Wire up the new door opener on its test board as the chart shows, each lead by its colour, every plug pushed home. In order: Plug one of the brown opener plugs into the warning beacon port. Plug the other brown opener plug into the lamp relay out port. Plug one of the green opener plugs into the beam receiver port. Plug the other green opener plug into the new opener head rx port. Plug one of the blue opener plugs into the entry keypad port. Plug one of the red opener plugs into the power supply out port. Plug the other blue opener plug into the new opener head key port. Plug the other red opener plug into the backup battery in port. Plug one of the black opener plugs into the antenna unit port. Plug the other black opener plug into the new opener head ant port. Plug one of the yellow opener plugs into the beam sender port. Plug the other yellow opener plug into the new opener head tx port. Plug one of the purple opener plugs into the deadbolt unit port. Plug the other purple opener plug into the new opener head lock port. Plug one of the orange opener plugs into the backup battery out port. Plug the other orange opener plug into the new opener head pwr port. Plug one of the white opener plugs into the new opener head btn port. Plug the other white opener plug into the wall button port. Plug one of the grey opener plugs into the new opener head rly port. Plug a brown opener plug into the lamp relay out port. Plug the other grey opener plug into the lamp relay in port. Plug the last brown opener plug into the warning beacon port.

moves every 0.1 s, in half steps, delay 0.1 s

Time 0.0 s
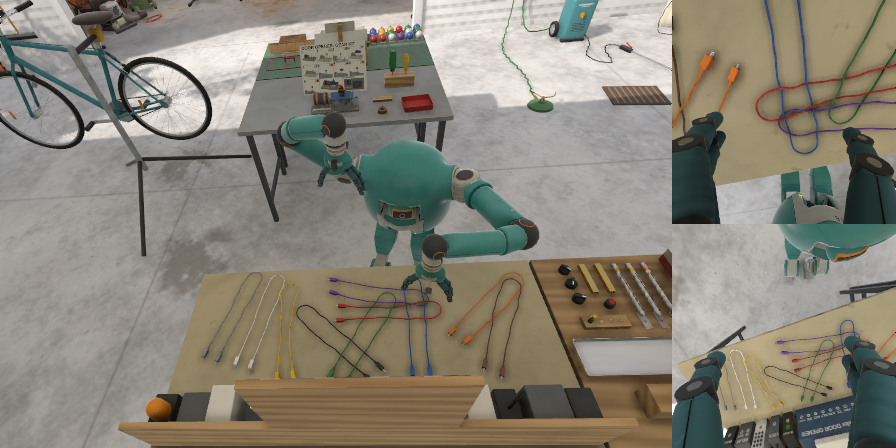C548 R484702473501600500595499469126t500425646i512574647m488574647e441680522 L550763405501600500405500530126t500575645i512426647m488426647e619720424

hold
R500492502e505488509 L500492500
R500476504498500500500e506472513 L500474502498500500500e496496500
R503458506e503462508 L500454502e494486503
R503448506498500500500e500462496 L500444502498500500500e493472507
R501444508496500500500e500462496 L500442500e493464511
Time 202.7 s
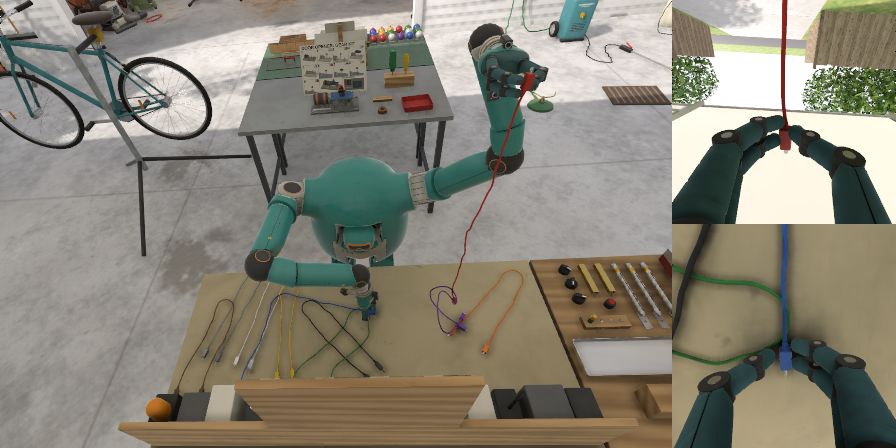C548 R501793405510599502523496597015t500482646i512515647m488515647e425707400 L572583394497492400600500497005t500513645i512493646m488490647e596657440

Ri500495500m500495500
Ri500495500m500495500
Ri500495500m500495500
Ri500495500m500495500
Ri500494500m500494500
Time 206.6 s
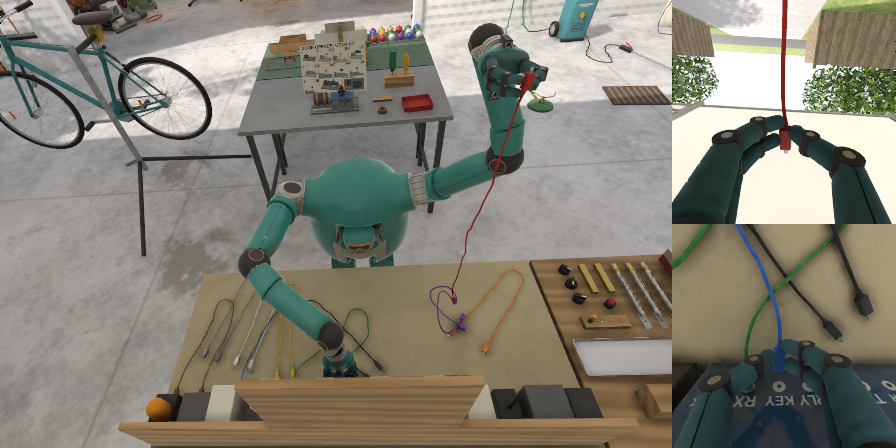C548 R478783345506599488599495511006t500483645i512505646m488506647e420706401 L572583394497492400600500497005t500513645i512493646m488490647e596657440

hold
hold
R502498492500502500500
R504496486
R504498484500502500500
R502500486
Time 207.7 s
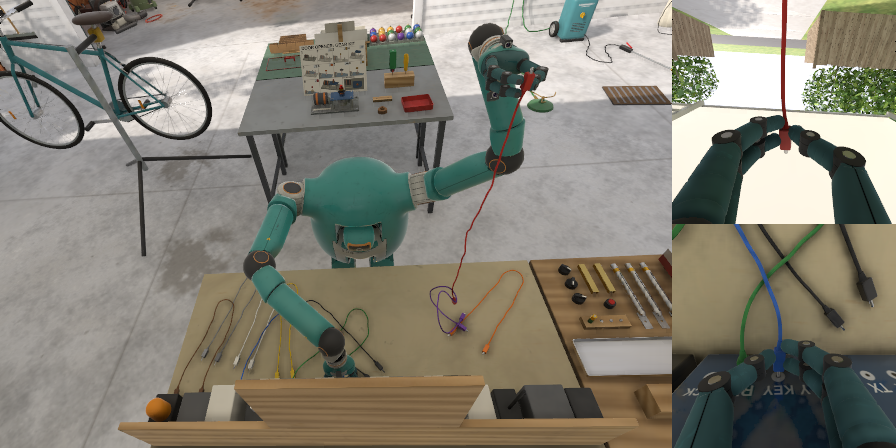C548 R478783340506599488599495509006t500483645i512505646m488506647e424709400 L572583394497492400600500497005t500513645i512493646m488490647e596657440

R499500468498500500500
R497500474
hold
hold
hold
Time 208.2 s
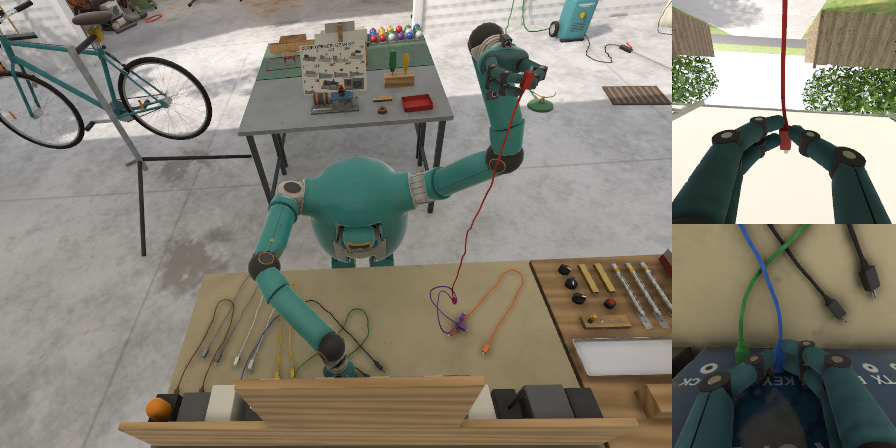C548 R478782338506599489599495509006t500483645i512505646m488506647e427710399 L572582395497491400600500497005t500513645i512493646m488490647e596657440

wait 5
R500502494
R500500502i500485492e492488502
R500502502t500516494i500491495m500491495
Rt500506498i500503498m500502498
Rt500499500i500511500m500511500
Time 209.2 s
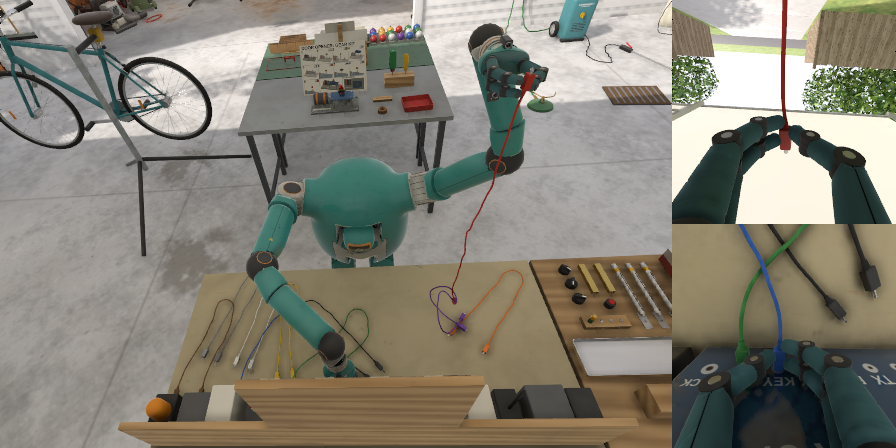C548 R478783338506599488599495509006t500483645i512505646m488506647e426708399 L572583394497492400600500497005t500513645i512493646m488490647e596657440

R502500502i500512500m500511500
Rt500498501i500511501m500510501
Ri500505501m500504501
Rm500501500
Ri500499500
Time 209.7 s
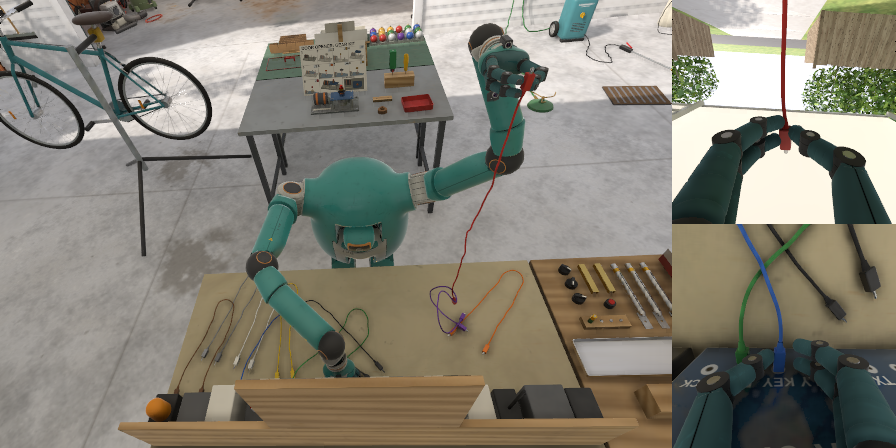C548 R478782338506599488599495509021t500480646i512518647m488518647e426708400 L572583394497492400600500497005t500513645i512493646m488490647e596657440

Ri500499500
hold
hold
Rt500501500
Rt500502499
hold
hold
hold
hold
hold
Rt500502500
hold
hold
hold
hold
Rt500502499
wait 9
E502500
E518499
E547496
E581492
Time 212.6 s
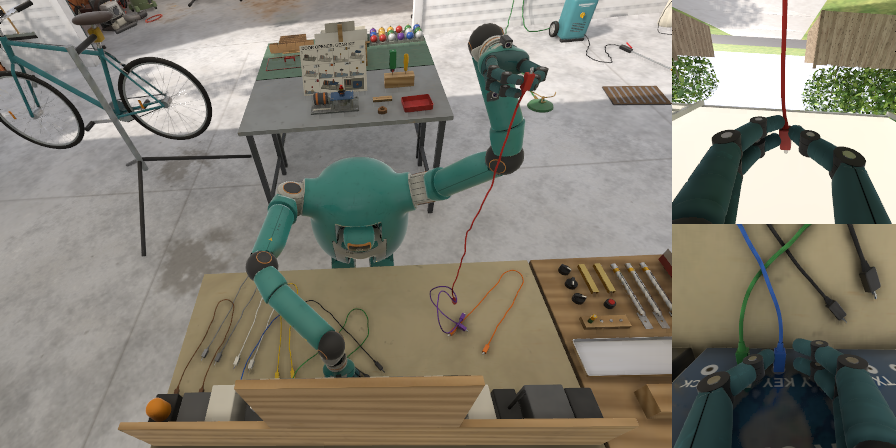C548 R478783338506599488599495509019t500481645i512518647m488518646e425708400 L572583394497492400600500497005t500513645i512493646m488490647e596657440

E609489
E623487
E620488
E600490
E566493
